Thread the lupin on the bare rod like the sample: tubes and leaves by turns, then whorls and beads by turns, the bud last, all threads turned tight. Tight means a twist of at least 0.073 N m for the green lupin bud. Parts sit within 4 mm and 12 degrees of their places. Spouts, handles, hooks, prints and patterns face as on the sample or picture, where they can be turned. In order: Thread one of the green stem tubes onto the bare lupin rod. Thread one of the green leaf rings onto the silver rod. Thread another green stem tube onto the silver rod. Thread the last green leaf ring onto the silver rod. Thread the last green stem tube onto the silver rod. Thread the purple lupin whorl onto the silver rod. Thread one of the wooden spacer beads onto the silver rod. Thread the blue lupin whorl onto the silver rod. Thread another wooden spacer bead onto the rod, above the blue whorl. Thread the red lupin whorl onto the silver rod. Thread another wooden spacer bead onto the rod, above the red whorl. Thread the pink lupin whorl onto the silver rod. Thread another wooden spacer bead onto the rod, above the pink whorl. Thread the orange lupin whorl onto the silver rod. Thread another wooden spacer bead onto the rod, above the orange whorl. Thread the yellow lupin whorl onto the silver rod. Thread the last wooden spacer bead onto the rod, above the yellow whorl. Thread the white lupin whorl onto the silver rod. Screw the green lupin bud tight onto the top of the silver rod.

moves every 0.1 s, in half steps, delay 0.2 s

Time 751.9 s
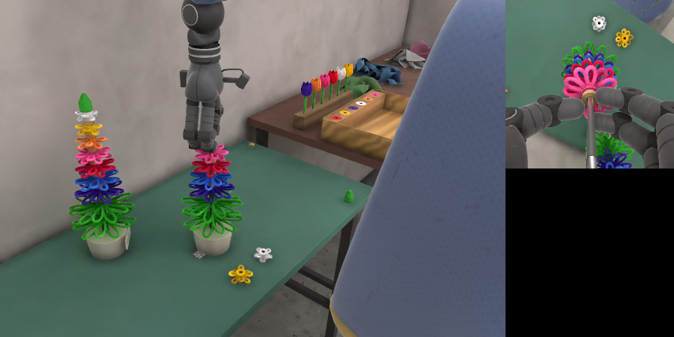C530 R479604455500600500480500402006t500483659i515515661m485509659e561477512

R500496497t500501499i500497499
R500492497t500499500i500499500
R500488497t500498500i500502500m500502500
R500486497t500497500i500503500m500503500
R500486497t500496500i500505500m500505500
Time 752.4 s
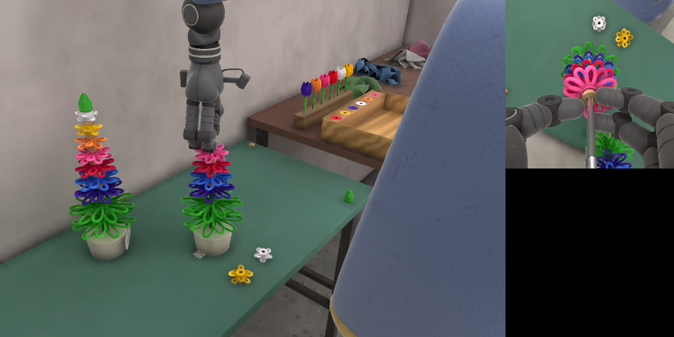C530 R479603455500600500480500402007t500483659i515515661m485509659e561476512

R500486497t500493500i500508500m500512501
Rm500511501
Rt500497500
Ri500501499m500504500
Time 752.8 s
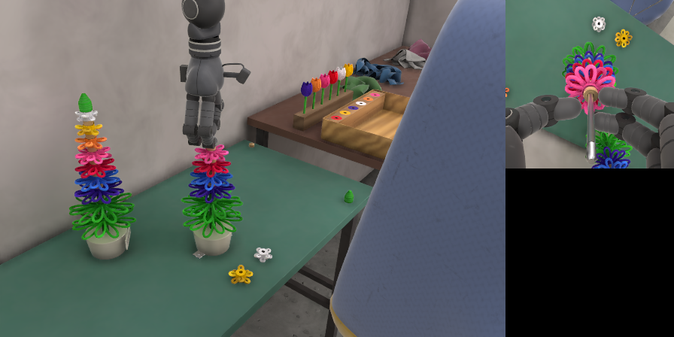C530 R479601455500600500480500402017t500478659i515520661m485515659e562475512

hold
Rt500502499i500498499m500499500
R509494495t500502500m500499500
R523490493t500501500i500499500
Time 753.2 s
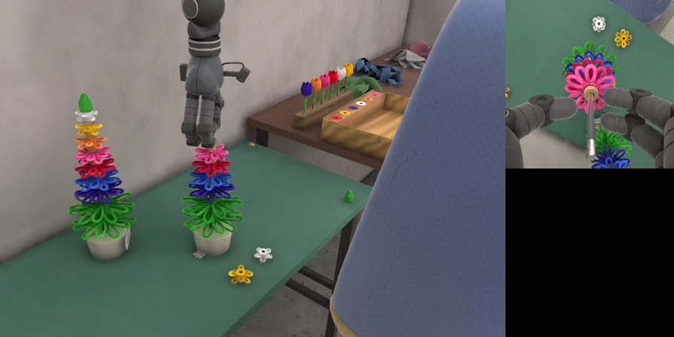C530 R479601455500600500480500402026t500475659i515523660m485523660e562475512

R549482492
R569482495
R579492518e572494531
R579506545e582506538
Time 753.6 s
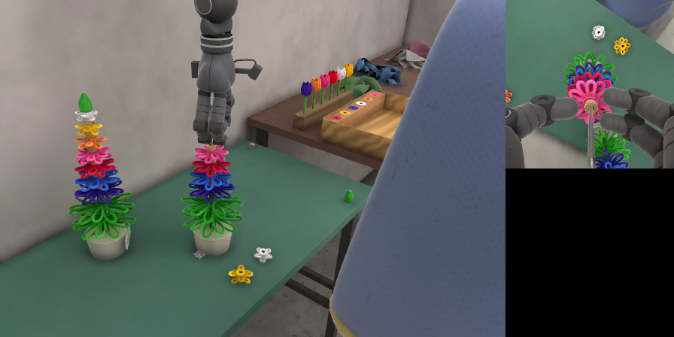C530 R486598454500600500480500402023t500476659i515522660m485522660e567474513

R563524569498504499500e580522544
R546538581498506499500
R525546585501506498500
R510552586501506498500
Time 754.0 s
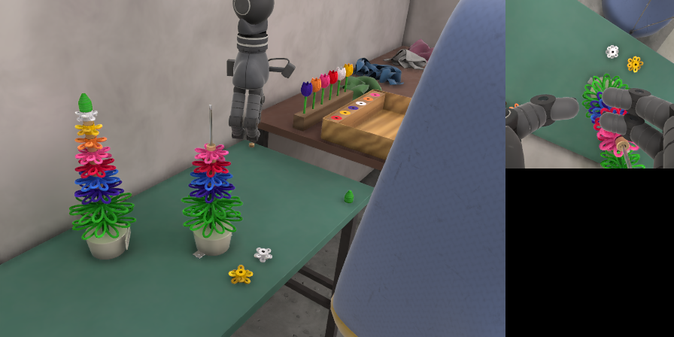C530 R502602466499600499479499402023t500476659i515522660m485522660e583474521

R494556584501508498500e516544528
R482558582503508500500e503544522
R473560578503506500500e490546520
R463562575502506501500e482546517
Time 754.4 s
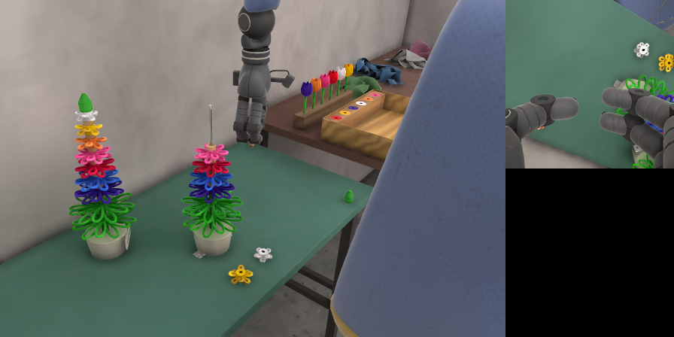C530 R502614485500600499473499404023t500476659i515522660m485522660e591484529

R456562570502508501500
R453562567504508501500
R450562568504506501500
R450562565502506501500
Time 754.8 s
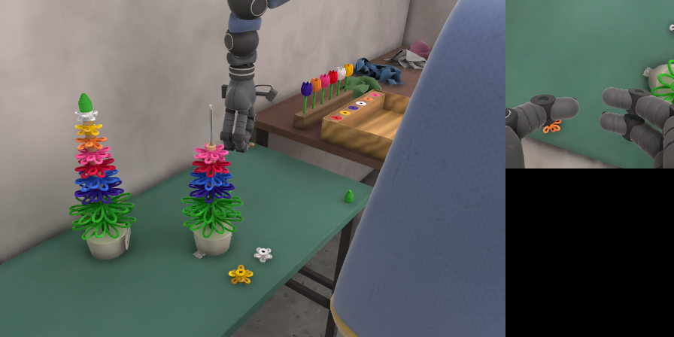C530 R494628502501600499468499405023t500476659i515522660m485522660e588494533

R448562564502508501500e461548505
R447562565503508502500e454548500
R446560564503506502500e454552500
R447558563503506502500e451556498
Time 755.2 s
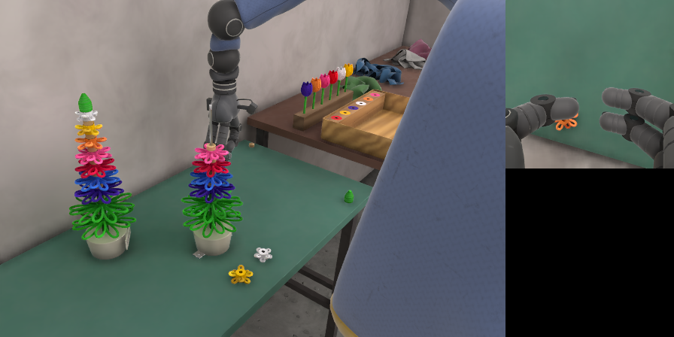C530 R483642517501600499463499407023t500476659i515522660m485522660e579505534

R449552559e454550495
R452544549502502501500e456542491
R464526533502502501500
R477512517
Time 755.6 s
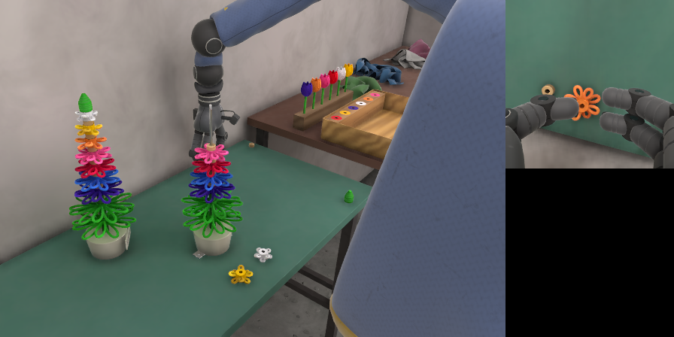C530 R472655532501600499460500408023t500476659i515522660m485522660e569515533

R490504507
hold
hold
R498496496502500501500
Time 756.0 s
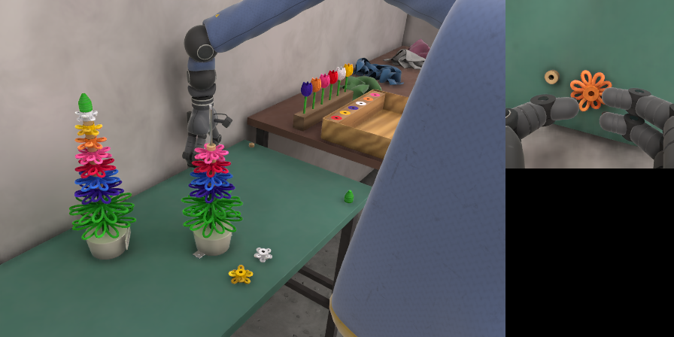C530 R468658536501600500459500409023t500476659i515522660m485522660e564519532

hold
R500500497
R497508498
R494518498
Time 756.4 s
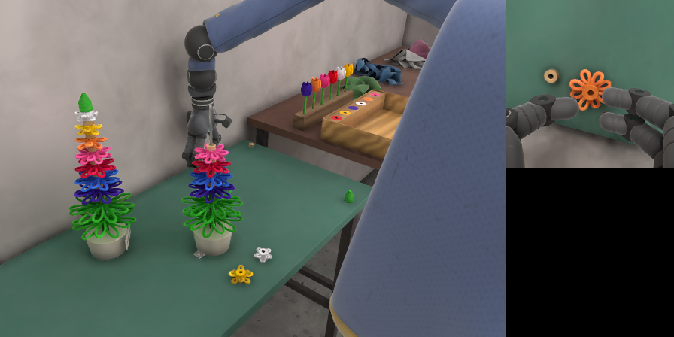C530 R468658536500600500459500409023t500476659i515522660m485522660e564519532

R494524498
R497526498
R500520497
R501512498
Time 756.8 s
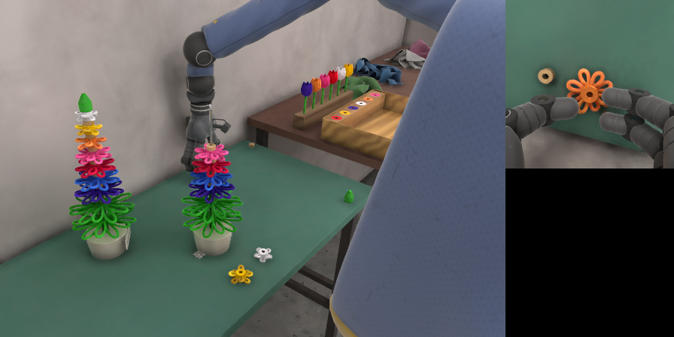C530 R467663536500600500459500409023t500476659i515522660m485522660e562522532

hold
R500500497
hold
hold
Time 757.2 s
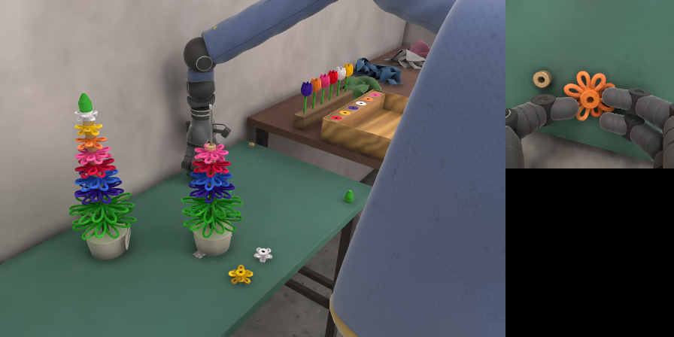C530 R467666536500600500459500409023t500476659i515522660m485522660e562525532

hold
Rt500504500i500496500m500496500
R501496498i500495500m500495500
Rt500504500i500495500m500495500
Rt500503500i500495500m500495500
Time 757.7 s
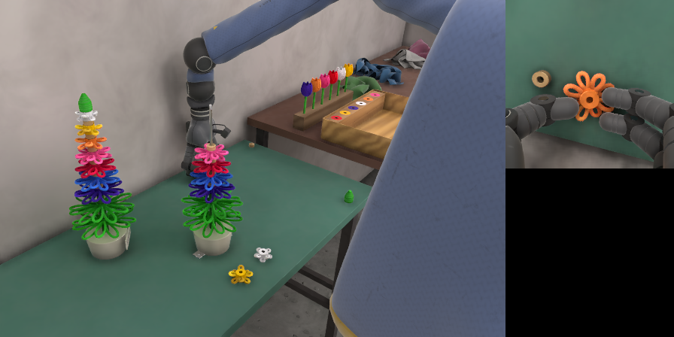C530 R467666536500600500459500409022t500477659i515522660m485522660e562525532

Rt500498500i500500499m500495500
Ri500500499m500495500
Rm500495500
Rm500495500
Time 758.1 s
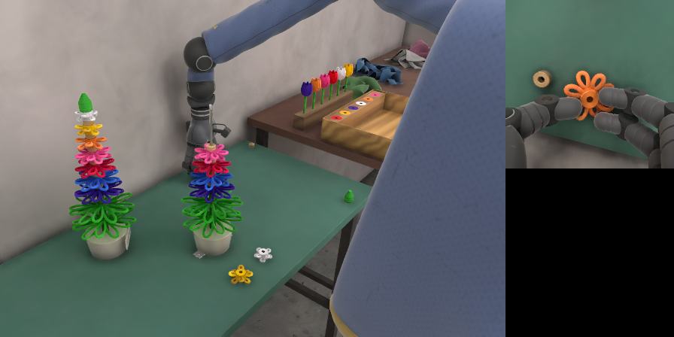C530 R467666536500600500459500409014t500480659i515518661m485515660e562525532

Rm500495500
Rt500502499m500500499
Rt500505498i500498499m500500499
Rt500506500i500496500m500498500
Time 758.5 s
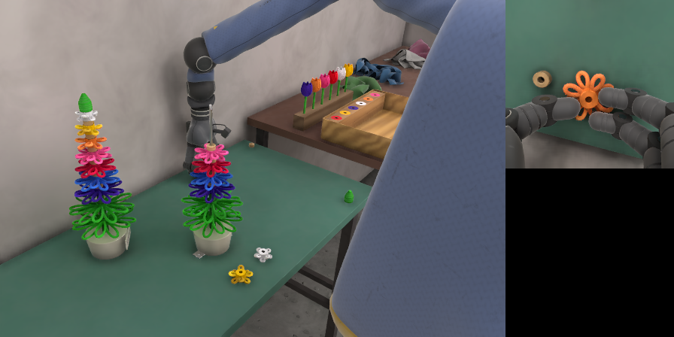C530 R467666536500600500459500409013t500478659i515518660m485509660e562525532

Rt500501501i500500501m500500501
Rt500501499i500499499
Rt500502498i500498498m500500499
hold
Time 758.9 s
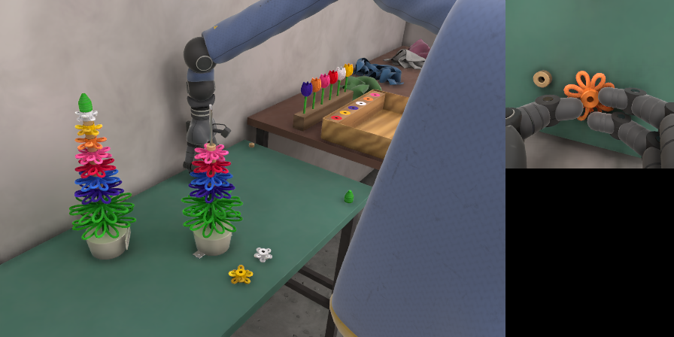C530 R467666536500600500459500409010t500481659i515518660m485508660e562525532

Rt500503499i500496499m500498499
hold
hold
hold
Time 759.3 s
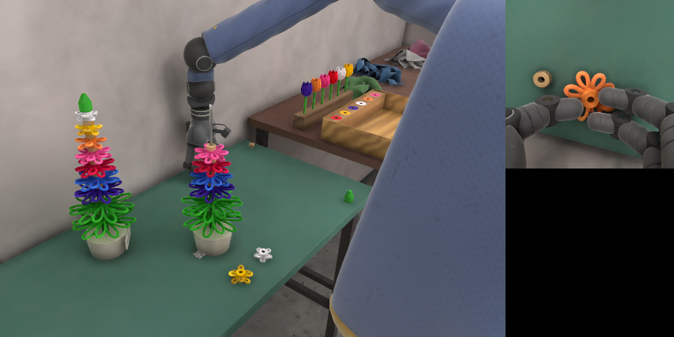C530 R467666536500600500459500409009t500481658i515519660m485508659e562525532

hold
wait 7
R500488497
R500472497
R502448494
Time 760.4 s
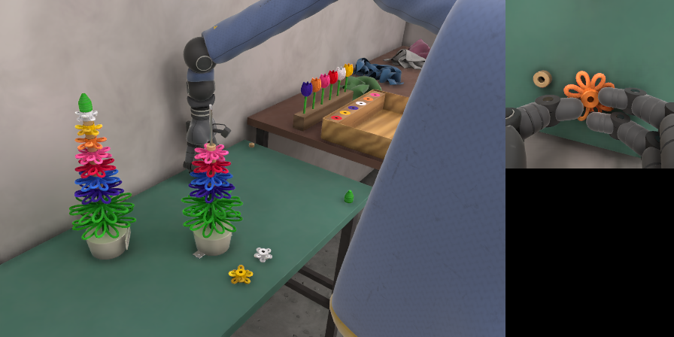C530 R467666536500600500459500409009t500481658i515518660m485507659e562525532

R505426486i500498499e512456497
R510412475e521442496
R513404467500498500500e522440494
R518402461498496499500e525442494
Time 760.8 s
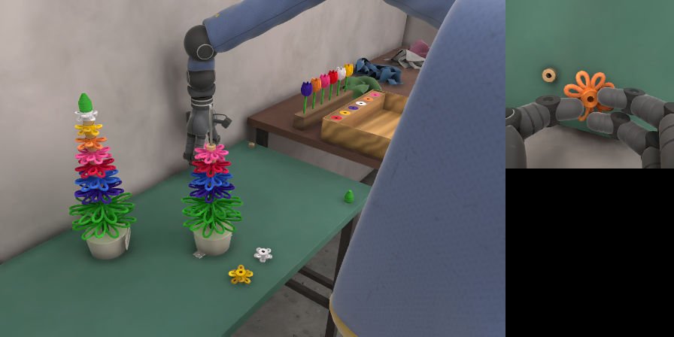C530 R468656534500600500459500409008t500482658i515517660m485507659e564518532

R519402456498494499500t500503499i500497499e526442492
R519406452m500499500e525446491
R521408450498496499500e524446488
R522408449498494499500
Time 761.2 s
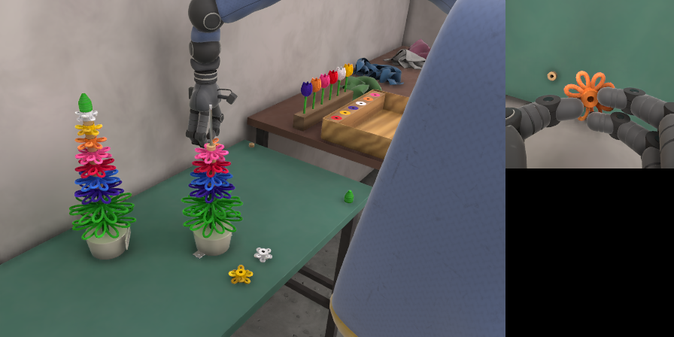C530 R472635527499600501462500408008t500482658i515517660m485507659e571503531

R521408446498494499500
R521410443500494497500
R521412443500494497500e519448482
R521412440498496499500e523446480
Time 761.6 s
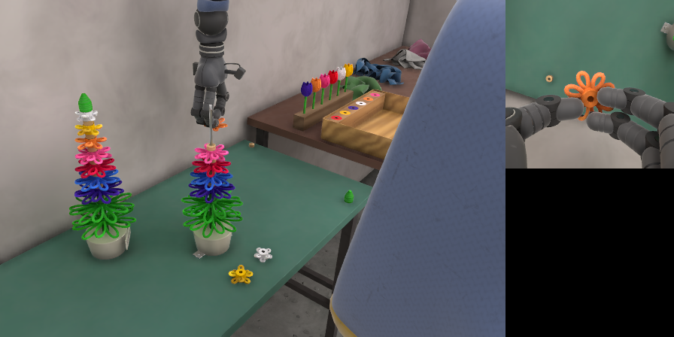C530 R477615516499600500465500406008t500482659i515517660m485508659e579491529

R519412439498496499500e521450479
R519416436498494499500e517454478
R517418432498494499500e514456478
R516422427e511458476
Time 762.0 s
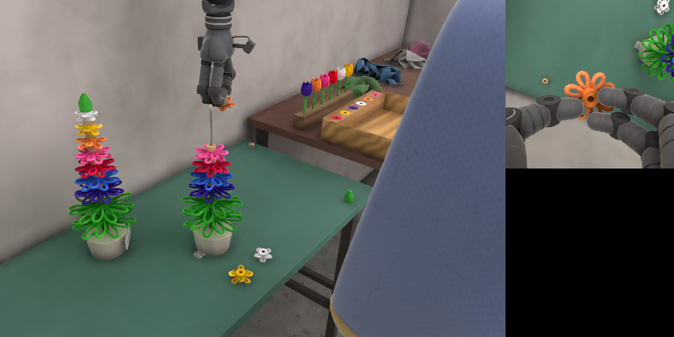C530 R482597503499600501469501405008t500482659i515517660m485508659e584478524

R511428420498496499500e502460474
R503440411498494499500e491466473
R494452402498494499500
R484464399498494499500
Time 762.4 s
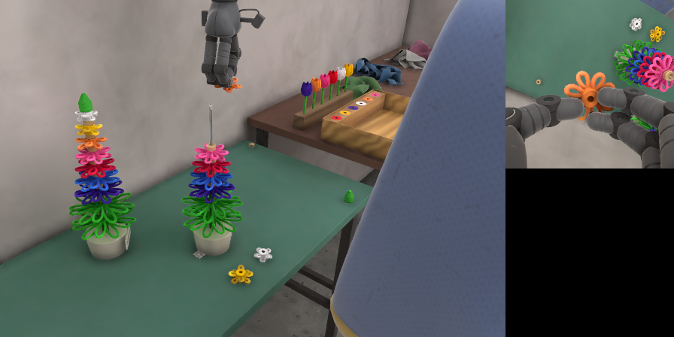C530 R486580488499600501472501404008t500482659i515517660m485508659e588468518

R477470402498494499500
R473484411498496499500e450486469
R474496422498496499500
R480502444
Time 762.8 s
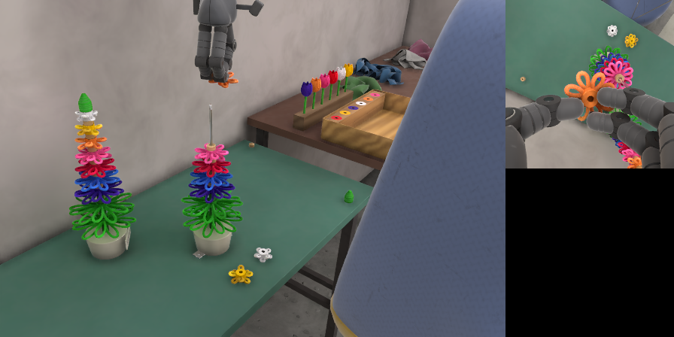C530 R483572467499600501477501403008t500482659i515517660m485508659e581462511

R486504466i500498500
R492500484
hold
Ri500498499
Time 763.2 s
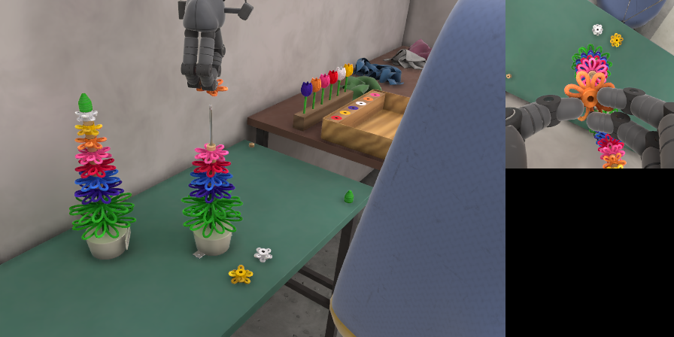C530 R479572455500600501478501402008t500482659i515517660m485508659e572461506

hold
R500500497
R498508496
R496518495
